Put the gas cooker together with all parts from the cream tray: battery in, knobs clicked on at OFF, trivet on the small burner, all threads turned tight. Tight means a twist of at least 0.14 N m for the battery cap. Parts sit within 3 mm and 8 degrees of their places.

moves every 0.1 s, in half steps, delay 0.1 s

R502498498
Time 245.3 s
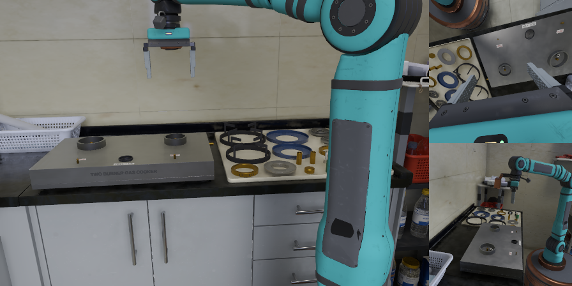C517 R468524487500600500400500490110

R514496497
R534492496
R570500496
R606516494
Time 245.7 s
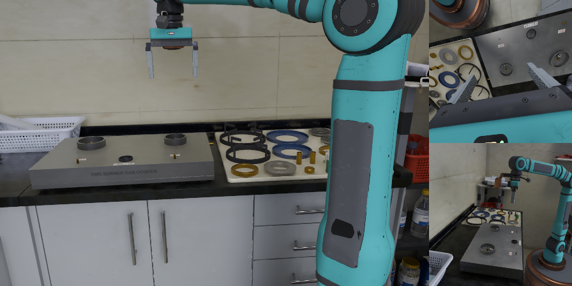C517 R473524487500600500400500490110

R632534495
R648546492500500500460
R652554492502500500460
R654560492502500500460
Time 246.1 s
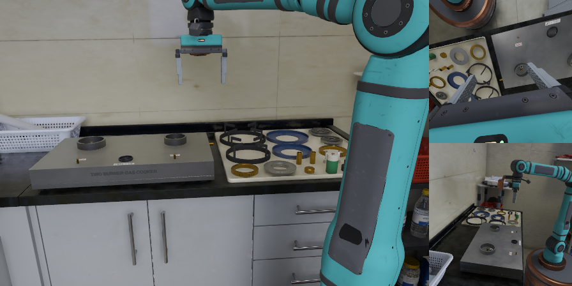C517 R496531486500600500400500490089

R652564494502500500460
R652566494500500498477
R652566494
R652566494
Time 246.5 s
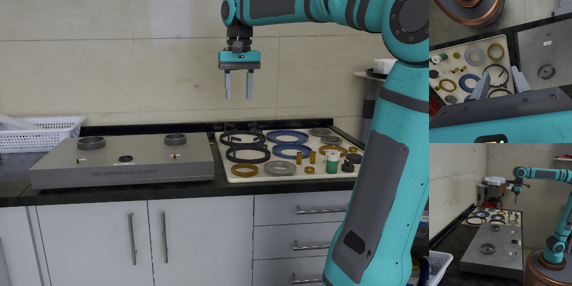C517 R519541485499600500400499490047

R650568494
R650570494
R648570494502500498500
R648570494
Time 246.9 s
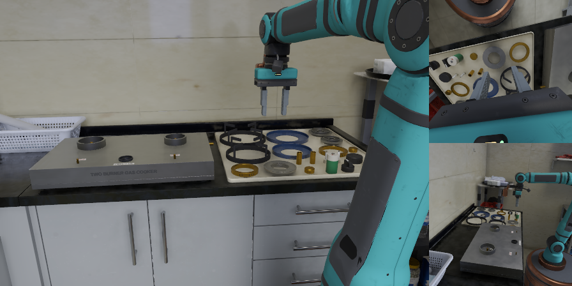C517 R547554484499600500400499490047

R648572494
R648574494
R638572495
R624564495
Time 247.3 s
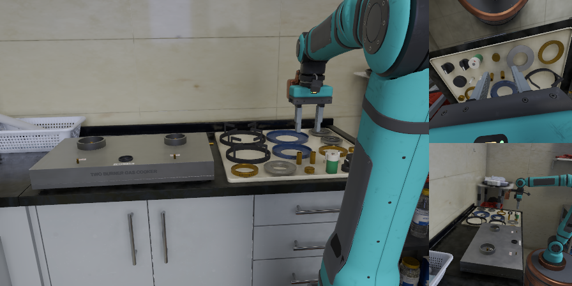C517 R572567484499600500400499490047

R598554497
R570542496
R542526498
R520512499
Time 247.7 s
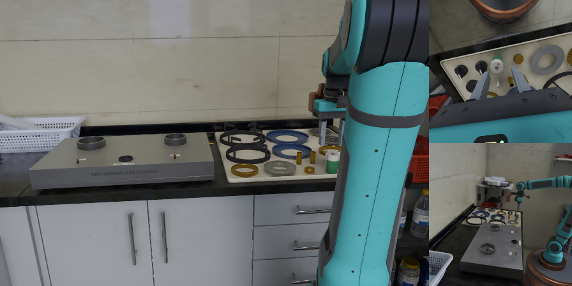C517 R585575483500600500400500490047

hold
hold
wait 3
R500496498
hold
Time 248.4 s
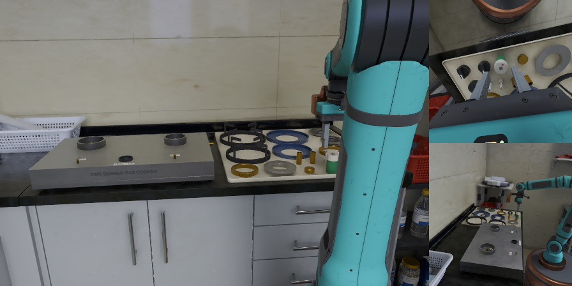C517 R586576483500600500400500490047

hold
hold
R498512496
R498524496
R498536498
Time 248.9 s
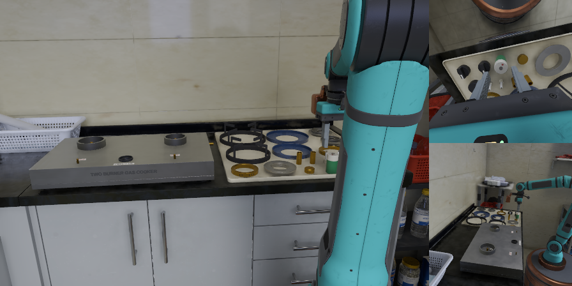C517 R586577483500600500400500490047

R498536500
R498528498
R500518498
hold
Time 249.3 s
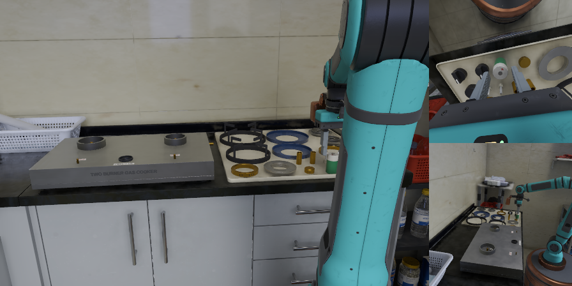C517 R586582483500600500400500490047

hold
hold
R500498498500500500475
hold
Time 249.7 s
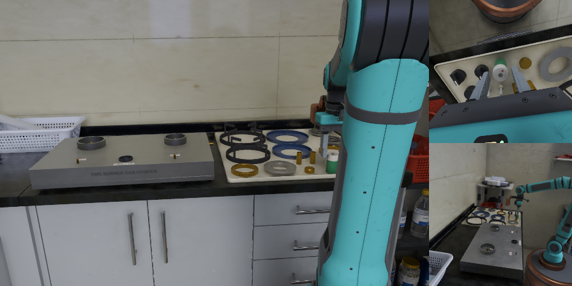C517 R586583483500600500400500490043

hold
hold
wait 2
R496476498
R486452497
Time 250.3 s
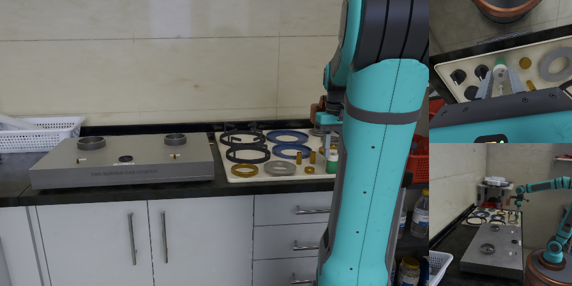C517 R586583483500600500400500490032

R452426495
R411416493
R375420491
R355434488500500502500
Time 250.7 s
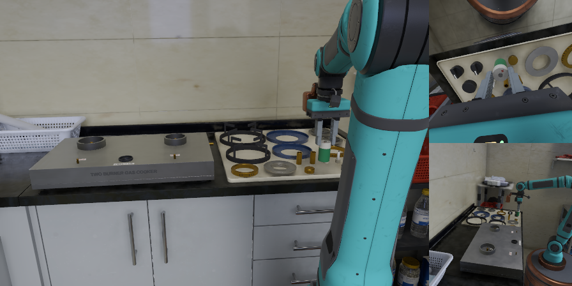C517 R574570482501600500400501490032

R343448488
R337456487
R335464487
R333470487
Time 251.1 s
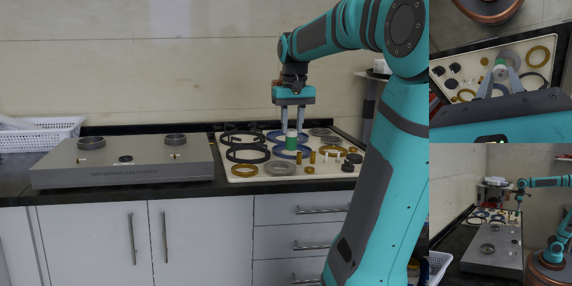C517 R550563481501600500400501490032

R333474487
R331478487
R331480485
R331484485
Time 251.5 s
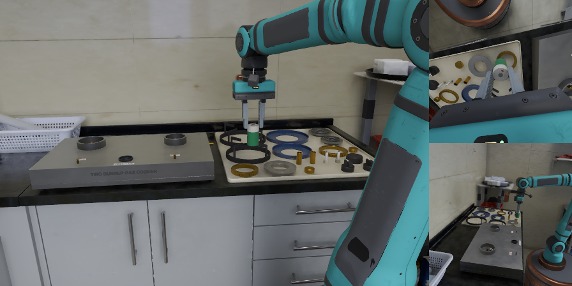C517 R518558479501600500400501490032

R331486487
R329490487
R329492487
R329496487
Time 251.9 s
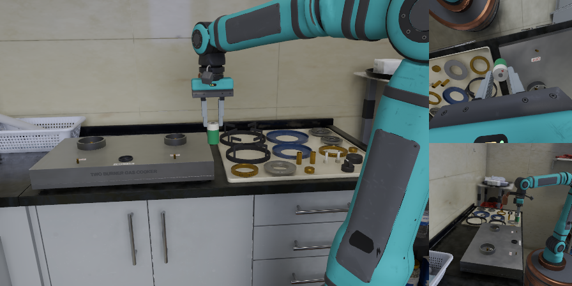C517 R490556477501600500400501490032

R331498487
R331502487
R331506487
R333510489
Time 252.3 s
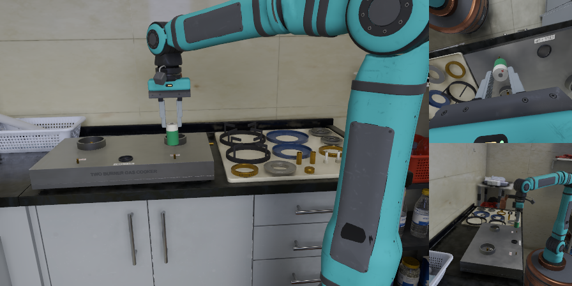C517 R461557475501600500400501490032

R349516490
R369522491
R405526491
R440526495
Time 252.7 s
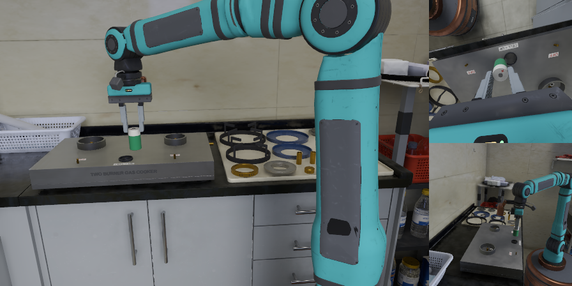C517 R437560473501600500400501490032

R470518498
hold
R498500498
hold
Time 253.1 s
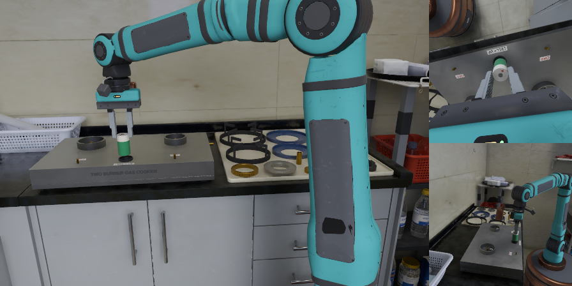C517 R433563473500600500400500490032

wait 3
R504496498
hold
hold
R504496500
hold
hold
R502496498
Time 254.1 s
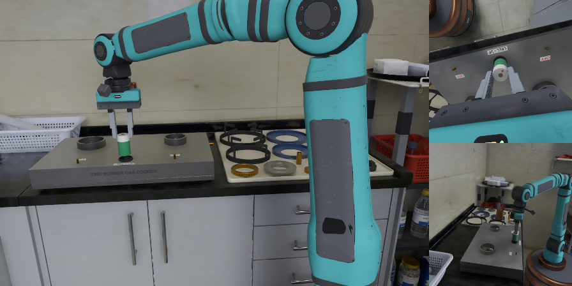C517 R434563473500600500400500490032

R502498498
R504504500
R504508500
R504510500
R502510498
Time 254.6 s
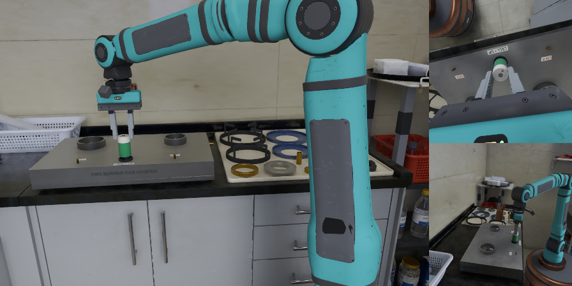C517 R434564473500600500400500490032

R502510498
R502510498
R502510498
R502510498
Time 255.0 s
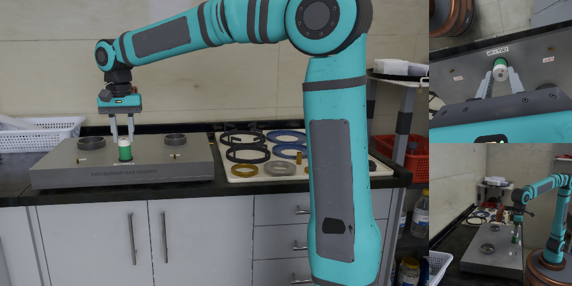C517 R434567473500600500400500490032

R502510500
R502510500
R502510500
R502510498
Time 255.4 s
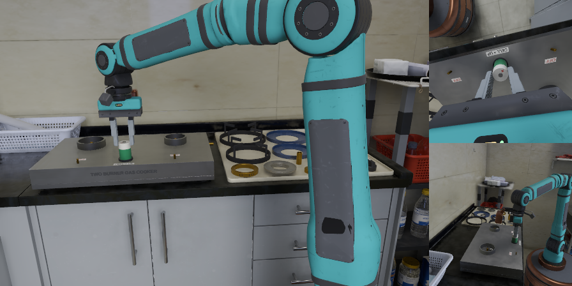C517 R434569473500600500400500490032

R502510498
R502510498
R502510498
R502510498
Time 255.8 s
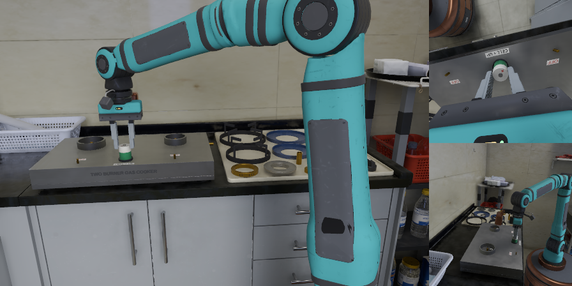C517 R434571473500600500400500490032

R502510498
R502510498
R502510498
R502510498
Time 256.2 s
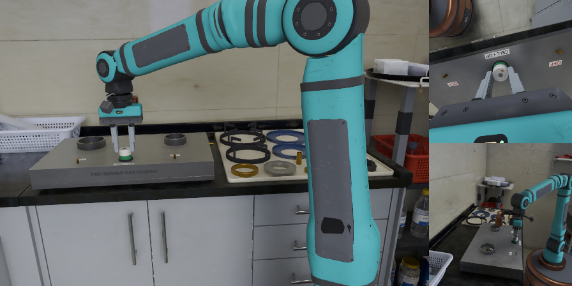C517 R434574473500600500400500490032

R502510500
R502510500
R502510500
R502510498
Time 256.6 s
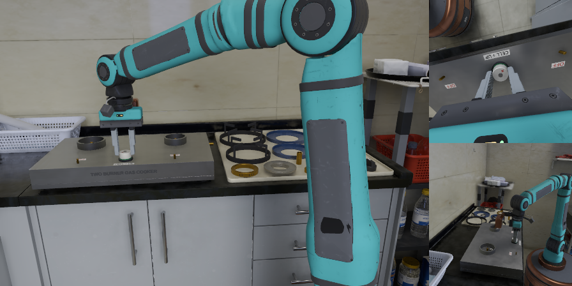C517 R434576473500600500400500490032

R502510498
R502506498
R502502498
hold
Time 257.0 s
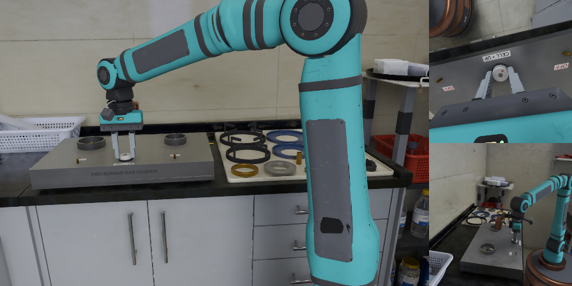C517 R434578473500600500400500490032

hold
R502498498500500502510
R502498498500500502509
hold
hold
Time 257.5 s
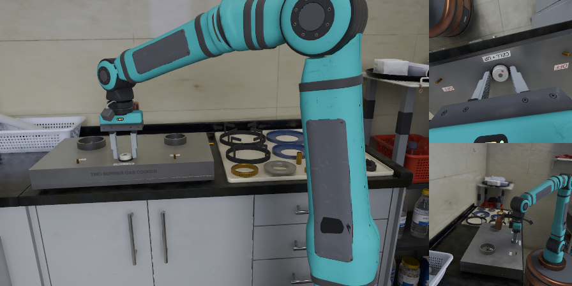C517 R434578473499600500400499490041

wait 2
R502480500
R506462500
R522452501
R548456501
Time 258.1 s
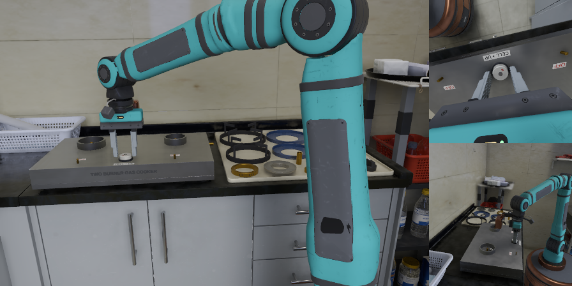C517 R434575473499600500400499490041

R588464503
R623470508
R649476508
R659482510500500498484
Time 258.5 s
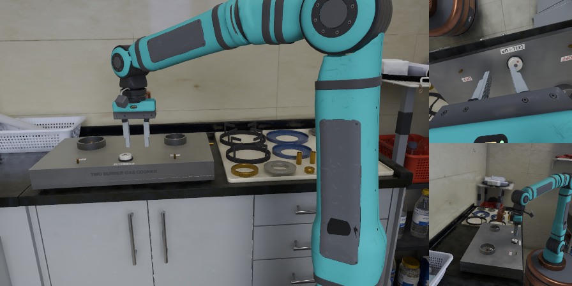C517 R446569474499600500400499490041

R661486510
R663490511
R663492511
R665494511
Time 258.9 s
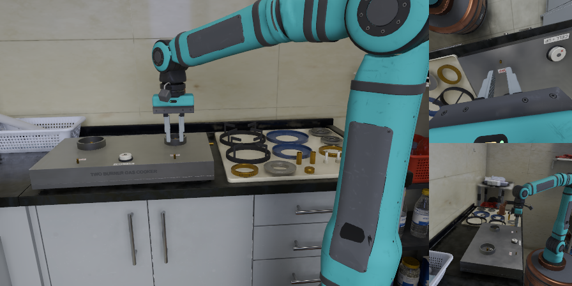C517 R476567477499600500400499490025

R665496511
R665498511502502498500
R663500511
R663502511
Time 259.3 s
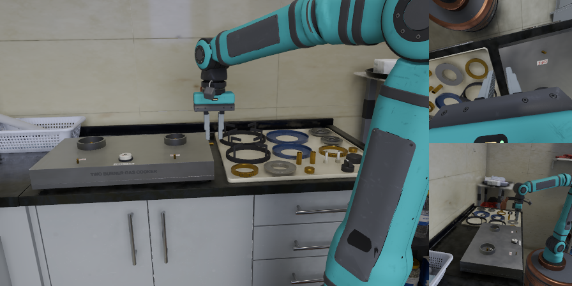C517 R501567479499600500400499490025

R663504511
R663506511
R663508511
R663510511
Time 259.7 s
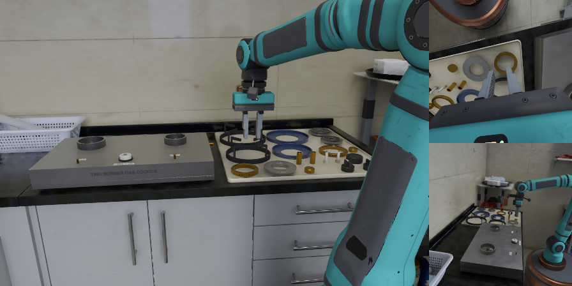C517 R532568481499600500400499491025

R663512511
R663514511
R663518511
R663520511
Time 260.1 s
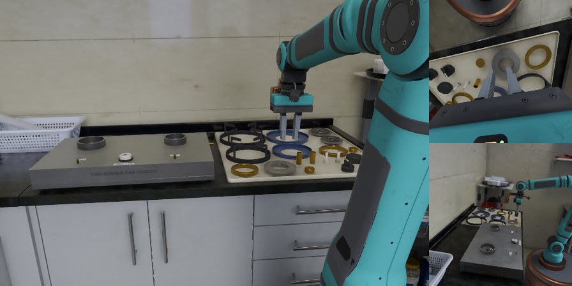C517 R559570483499600500400499491025

R661526512
R657532512
R639540511
R617546508
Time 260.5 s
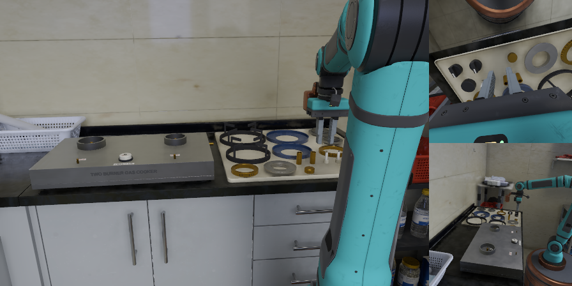C517 R586575485499600500400499491025

R582546506
R550540503
R524526503
hold
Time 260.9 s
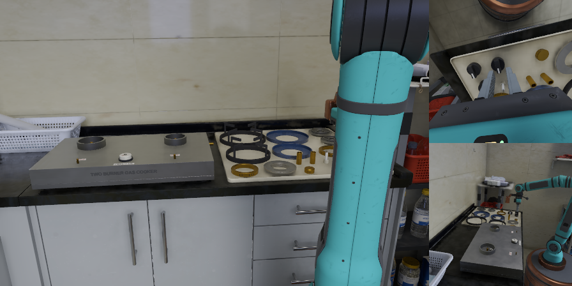C517 R599582486499600500400499491025

hold
hold
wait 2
R498498498
R496498498
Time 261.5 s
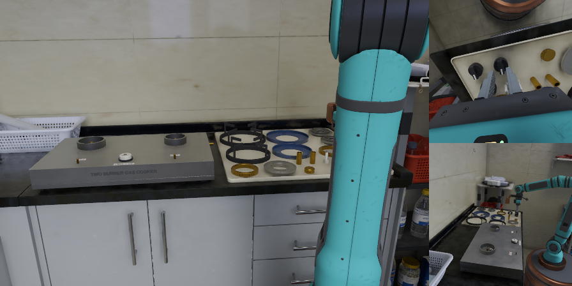C517 R600583486500600500400500491025

hold
hold
hold
R500512498
R500528498
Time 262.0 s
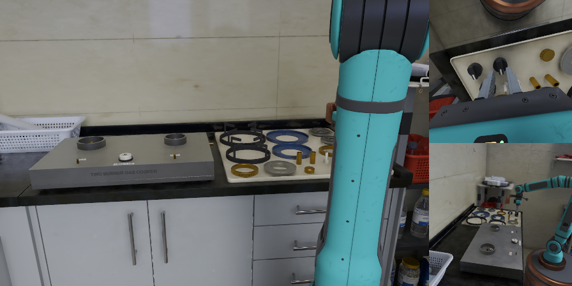C517 R599583486500600500400500491025

R500540498
R500540498
R500530498
R500518498
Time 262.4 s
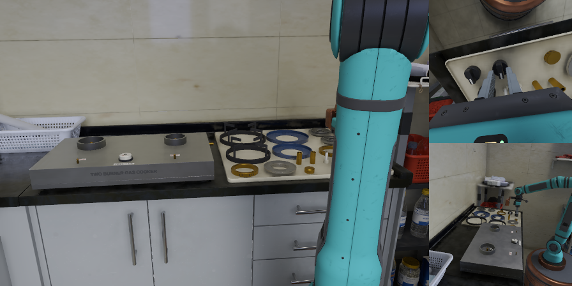C517 R599590486500600500400500491025

hold
hold
hold
R500498498500500500475
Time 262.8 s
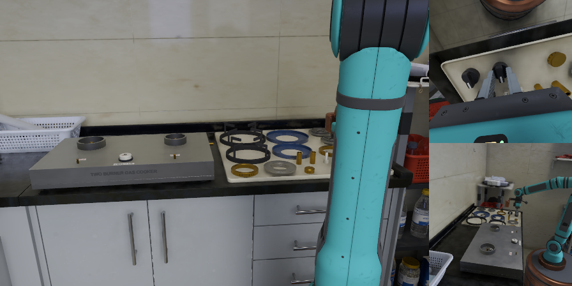C517 R600592486500600500400500491025

hold
hold
hold
hold
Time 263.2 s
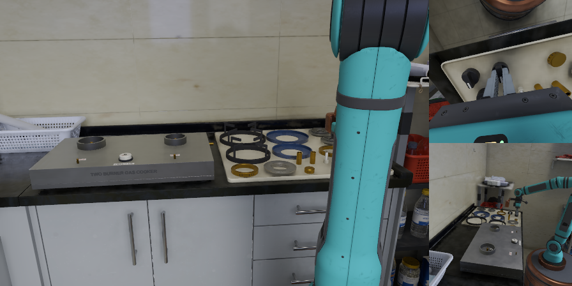C517 R600592486500600500400500491011

hold
R494476498
R484452497
R448430493
R407424489
R369428485
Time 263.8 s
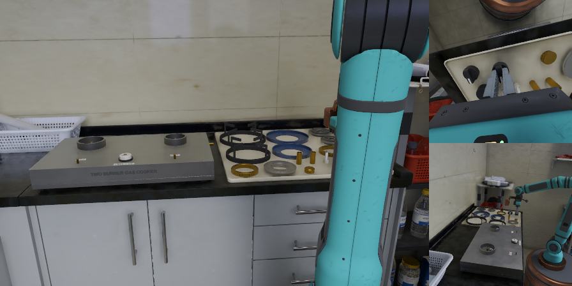C517 R595584486500600500400500491011

R349438484
R339450482
R335460483
R335466481
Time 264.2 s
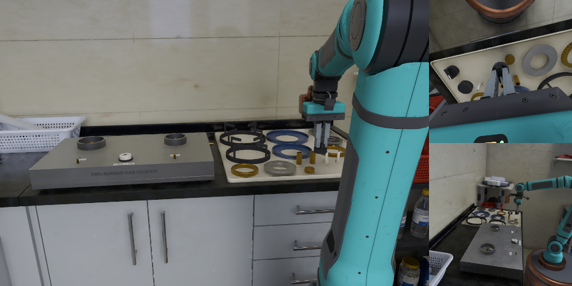C517 R570574484501600500400501491011

R337472483
R339474482
R339476482
R337478483
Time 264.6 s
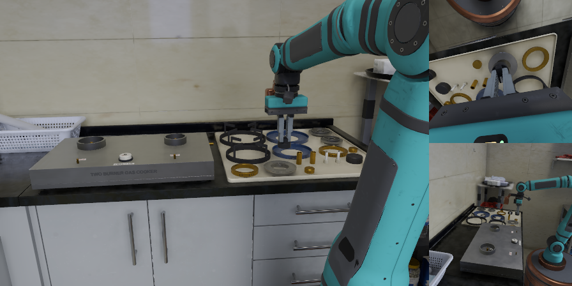C517 R545570481501600500400501491011

R333482481
R331484481
R329484481
R329486481
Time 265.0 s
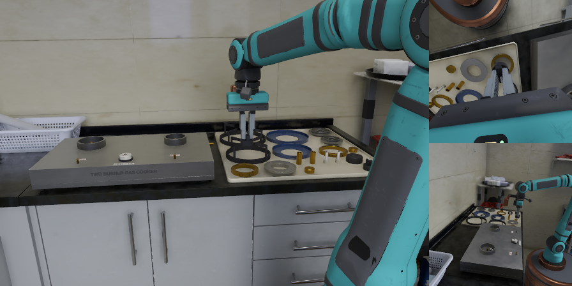C517 R514566478501600501400501491011

R329488481
R329490481
R331490481
R329492481
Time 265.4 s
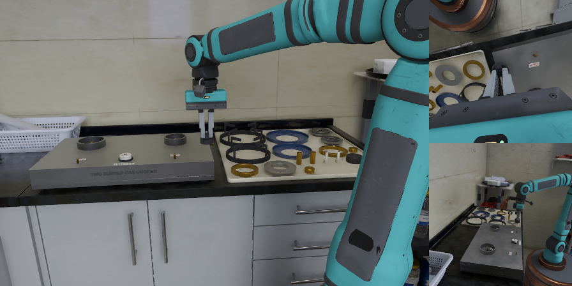C517 R485564475501600501400501491011

R329494481
R329496481
R331498483500498502500
R331500483
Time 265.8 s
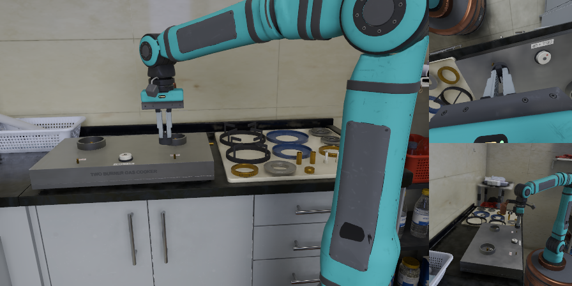C517 R456563472501600501400501491011

R331502483
R331506483
R333510483
R345514484
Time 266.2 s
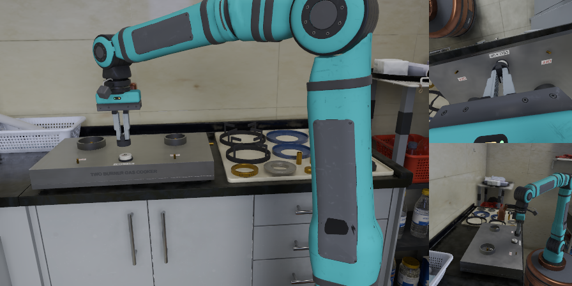C517 R431563470500600501400501490011

R361518485
R395522487
R429524492
R464518496
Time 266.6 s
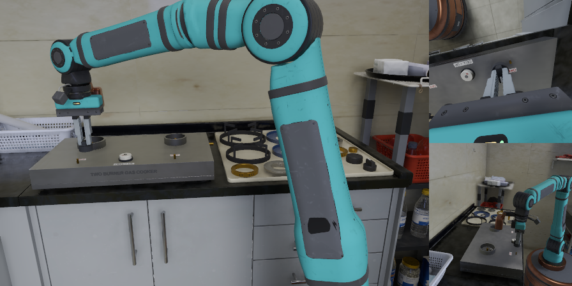C517 R405567467500600501400500490011

hold
R496502498
hold
hold
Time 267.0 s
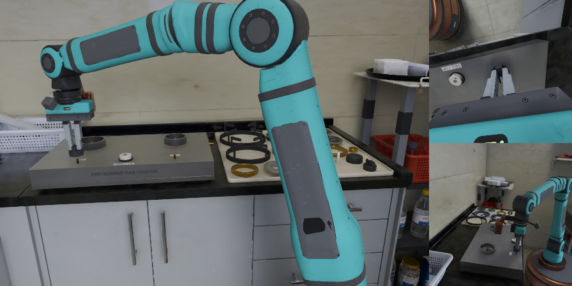C517 R402569467500600501400500490011

hold
hold
hold
R504496498
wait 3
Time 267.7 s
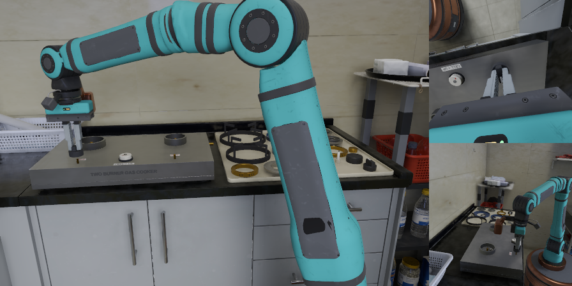C517 R402569467500600501400500490011

hold
R502500500
R502504500
R502508500
R502510498
R504512498
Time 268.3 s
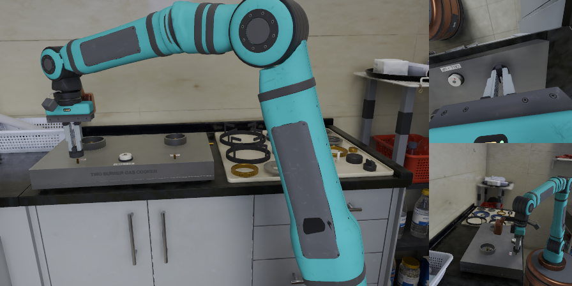C517 R402571467500600501400500490011

R504512498
R502510498
R502510498
R502510498
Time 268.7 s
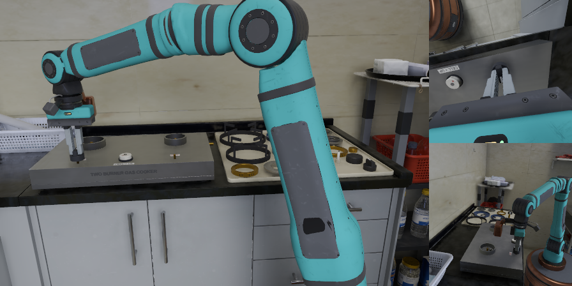C517 R402573467500600501400500490011

R502510498
R502506498
hold
hold
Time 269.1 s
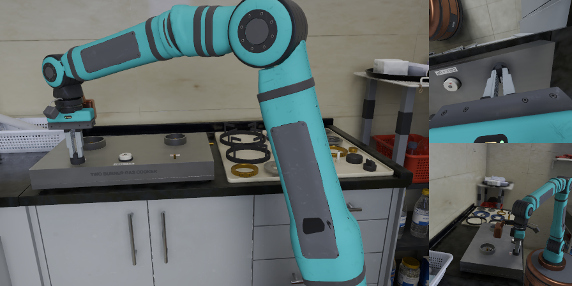C517 R402575467500600501400500490011

hold
R502506500
R502514500
R502522500
R502528500
R502530498
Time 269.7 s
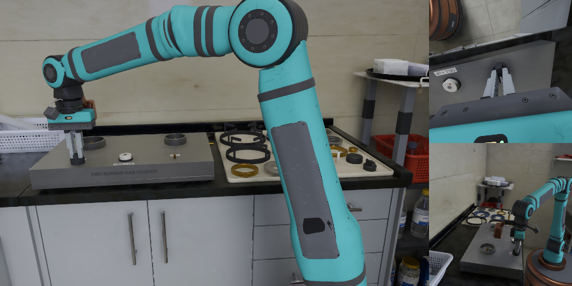C517 R402575467499600501400499490011

R502526498
R502516498
R502506498
R502498498
R502492498
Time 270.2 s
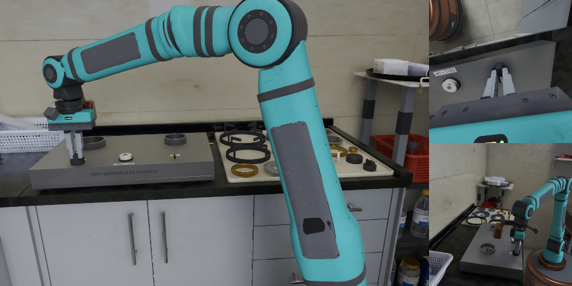C517 R402575467500600501400500490011

hold
R502490498
hold
hold
R502496498
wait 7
R502496498500500500510
R502496498500500500509
hold
